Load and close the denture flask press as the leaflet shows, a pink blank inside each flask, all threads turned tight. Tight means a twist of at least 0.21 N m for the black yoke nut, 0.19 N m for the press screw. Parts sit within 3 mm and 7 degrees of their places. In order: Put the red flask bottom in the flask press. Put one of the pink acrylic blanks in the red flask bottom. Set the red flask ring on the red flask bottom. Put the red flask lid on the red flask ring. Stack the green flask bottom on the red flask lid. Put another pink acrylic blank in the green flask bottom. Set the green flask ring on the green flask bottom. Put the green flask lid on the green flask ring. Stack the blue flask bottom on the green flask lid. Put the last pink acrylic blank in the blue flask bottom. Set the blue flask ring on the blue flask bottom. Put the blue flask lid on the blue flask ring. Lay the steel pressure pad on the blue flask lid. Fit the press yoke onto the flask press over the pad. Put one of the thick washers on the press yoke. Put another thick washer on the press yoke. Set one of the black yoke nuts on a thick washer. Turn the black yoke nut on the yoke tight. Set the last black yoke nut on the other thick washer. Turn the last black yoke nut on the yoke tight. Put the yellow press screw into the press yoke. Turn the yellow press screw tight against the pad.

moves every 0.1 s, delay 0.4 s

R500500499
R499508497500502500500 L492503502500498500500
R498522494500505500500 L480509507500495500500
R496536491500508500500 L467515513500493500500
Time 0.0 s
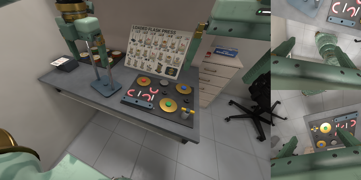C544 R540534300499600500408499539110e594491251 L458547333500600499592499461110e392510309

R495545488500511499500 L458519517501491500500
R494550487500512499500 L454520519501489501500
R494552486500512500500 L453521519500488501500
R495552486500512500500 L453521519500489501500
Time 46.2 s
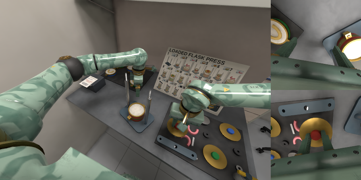C544 R544612305500600499407500537029e601528269 L501612363500600500496500400101e435553333

B512507494
hold
hold
hold
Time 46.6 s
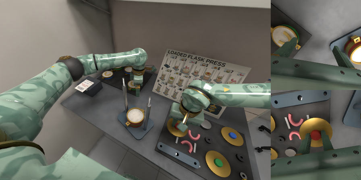C544 R544612305500600499407500537029e601528268 L501613363500600500496500400101e435553332

hold
hold
hold
hold
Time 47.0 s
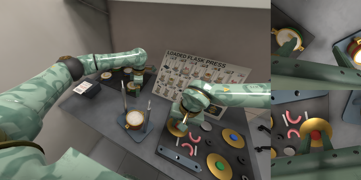C544 R544612305500600499407500537029e601528269 L501613363500600500496500400101e435553333

R492489505500498500500 L496499512500496500500
R483478513500495500500 L491499527500492500500
R476469520500493500500 L487499540500489500500
R471465523501492500500 L485499545500488500507
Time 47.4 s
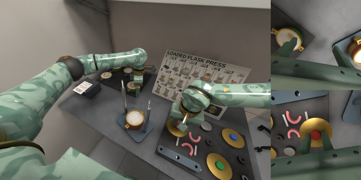C544 R544612305500600499407500537029e601528269 L501613363500600500496500400101e435553333

R467465523501492500500 L487499540501489500500
R463467522500492500500 L490501531501491500500
R459471521500491500500 L494509519501495500500
R456475519501491500500 L497515508501498500500
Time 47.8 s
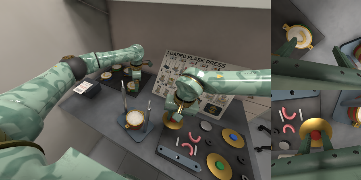C544 R535601312500600499404500529029e592522273 L497613378500600499511499401108e441553333

R453479514501492500500 L499511502
R452481507501493500500 L500503500
R456486496501494500500
R462492486501495500500
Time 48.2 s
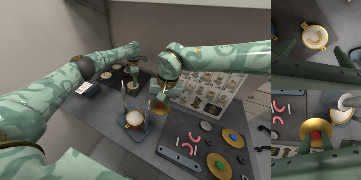C544 R518589321500600499401500516029e575517280 L494616387500600499519499402108e448554332

R474506486
R484519490500498501500
R493534495
R498543497
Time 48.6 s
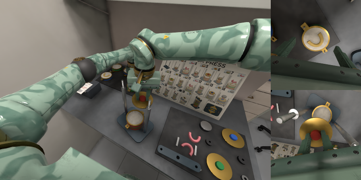C544 R499583320500600499400500507029e560515282 L494617388500600500520500402108e448554332

R501539498
R501529498
R500514499
R500504499
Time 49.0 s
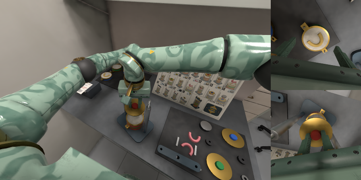C544 R494596317499600499400499505029e557523285 L494617388500600500519500402108e448554332

hold
hold
R500508501 L499510499500499500500
R500516502500500499500 L499521499
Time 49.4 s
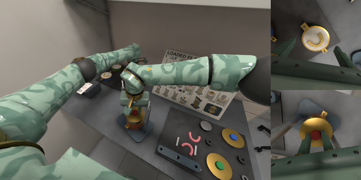C544 R494605317499600499400499505029e557528286 L494617388500600500520500402108e448554332

R499516501501500499500 L499526499
R499511500 L500524499
R500509499 L500518499
R501508499 L500512499
R500505499 L500506500
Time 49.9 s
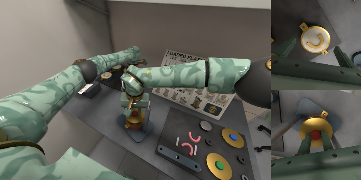C544 R494609318500600499400500505029e555531286 L494623387500600500520500402108e449558331

hold
hold
L500499499501500500460
L500499500500500500460
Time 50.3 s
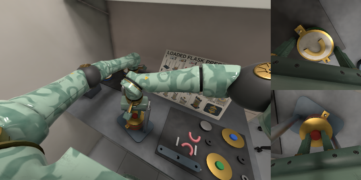C544 R494614318500600500400500506029e555533286 L494631387500600500520500402108e452561330

L500499500500500499460
L500499500500500499490
L499499500500500500490
L499499500500500500490
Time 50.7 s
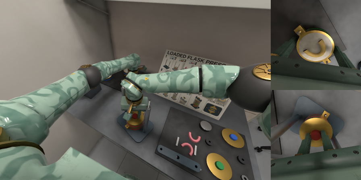C544 R494614318500600500400500506029e555533287 L494631387500600500520500402091e451561330

hold
hold
hold
hold
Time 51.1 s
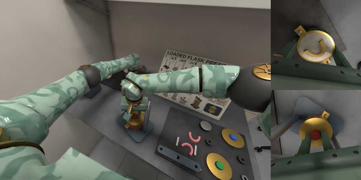C544 R494614318500600500400500506029e555533287 L494631387500600500520500402092e451561331

R500499499
R500499500500500500511
hold
L500499499
hold
R500497499
R500485499
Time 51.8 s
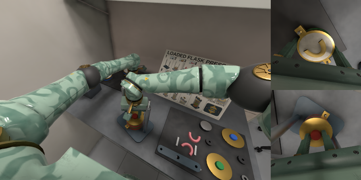C544 R494614318500600500400500506040e555533287 L494631388500600500520500402092e451561331

R500470500
R500456500
R500448499499500500500
R500449500
R502456501499502500500
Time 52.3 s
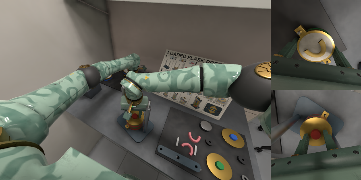C544 R494609318500600500400500505040e556529286 L494631387500600500520500402092e450561330

R506470502500506500500
R510485504500511500500 L500497499
R514498506500515500500 L500484499
R518504507500518500500 L501469498
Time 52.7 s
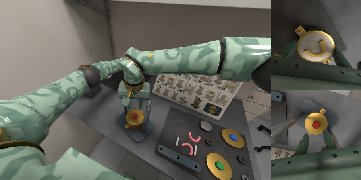C544 R495589318500600500400500506040e557516283 L494631387500600500520500402092e451561331

R521506505500519500500e516506500 L502457491500501500500
R524505502500519500500e521506498 L505453481500503500500
R529501498500519500500 L508455470500505500500e473479505
R535496495500519500500 L509463460500506501500e475481503
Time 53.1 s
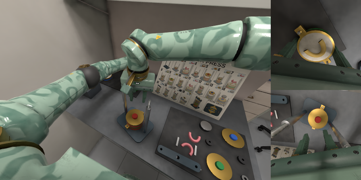C544 R499584320500600499403500523040e561515282 L494627387500600500520500402092e448559331

R541490491500519500500 L510465454499507500500e479481502
R544489487500519499500 L510467452499507500500
R544489487500519499500 L511469452499507500500
R543490487500519500500 L511472451500507500500
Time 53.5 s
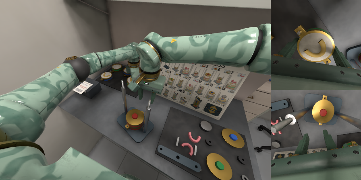C544 R511585321499600499413500549040e572515280 L496610378500600501515501401092e437551333

R540494486499519500500 L510474449500507500500
R537499484499519500490 L509476448499507500500
R532505483500519499500 L507477448499507500500
R528512483500518499500 L503478448499507500500
